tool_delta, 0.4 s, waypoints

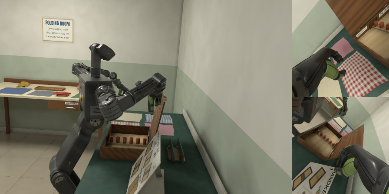R 57 403 1373, 1 100 1, -7 0 100, 32, tips 15 23 124, 24 70 125, 7 70 125, -10 41 66, -21 39 60. L -156 526 2077, 0 100 -1, -99 0 17, 30, tips 15 -25 125, 23 -69 126, 6 -70 126, -10 -41 66, -21 -39 60. Base. Camera 777, 1 23 97, 100 -6 0

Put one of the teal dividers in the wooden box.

R499499501500500500501t500500500i500499500m500500500r500500500l500500500 L501499500500500500501t500500500i500499499r500500500l500500500 B489441565
